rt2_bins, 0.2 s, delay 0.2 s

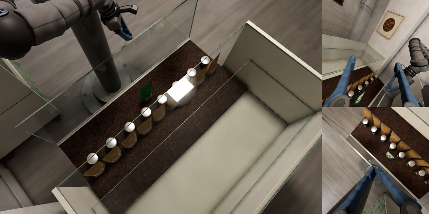R 283 70 435, 11 27 -96, 83 -56 -6, 0. L 371 289 619, 63 -77 -7, -71 -61 36, 124. Camera 821 -223 1204, -25 24 -94, 65 76 2

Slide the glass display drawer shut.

0 120 128 104 120 131 123 255 128 128 128 128 128 128 0
